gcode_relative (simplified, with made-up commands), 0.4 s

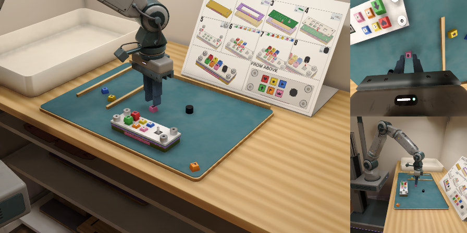R 531 -152 827, -1 0 -100, 3 100 0, 21. Camera -167 -991 1428, 58 63 -52, 73 -68 0

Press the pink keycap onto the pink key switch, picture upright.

G91 G1 X-0.6 Y-0.7 Z-7.4 A0.0 B0.0 C-0.3 S26.1
